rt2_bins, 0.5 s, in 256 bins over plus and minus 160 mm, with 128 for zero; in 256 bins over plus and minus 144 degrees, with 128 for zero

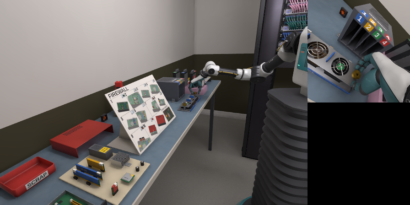R 489 -536 53, 0 0 -100, 97 -26 0, 34, tips 16 22 124, 24 72 125, 6 71 125, -10 40 62, -22 40 56. Base. Camera 563 857 479, 18 -92 -34, -98 -16 -6

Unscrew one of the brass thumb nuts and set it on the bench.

0 129 128 128 128 128 76 181 127 130 128 127 124 128 128 125 128 128 128 130 128 127 130 128 128 128
